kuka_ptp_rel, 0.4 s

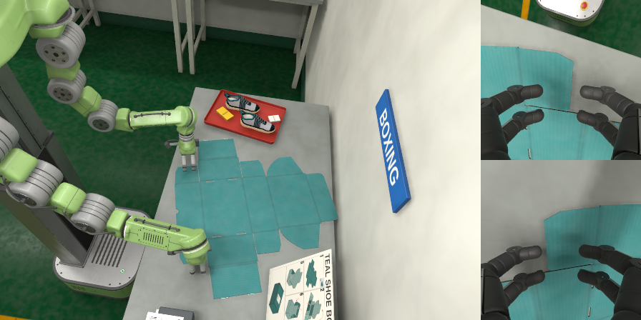R joints 4 23 14 53 50 -115 -73, 569 -179 828, -5 21 -98, -29 93 22, 44, tips 18 -30 130, 18 30 130, -18 30 130, -18 -30 130. L joints 10 -13 30 82 53 -120 -39, 444 207 829, 6 -19 -98, -30 93 -20, 44, tips 18 30 130, 18 -30 130, -18 -30 131, -18 29 130. Torso joints 791. Base. Camera 710 -596 2014, -3 59 -80, 99 15 7

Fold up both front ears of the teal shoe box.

R: PTP_REL {A1 0.17, A2 -0.17, A3 0.17, A4 0.07, A5 0.08, A6 -0.16, A7 -0.06}
R: GRIP(43.7)
L: PTP_REL {A1 0.15, A2 -0.01, A3 -0.02, A4 0.00, A5 0.24, A6 0.07, A7 -0.40}
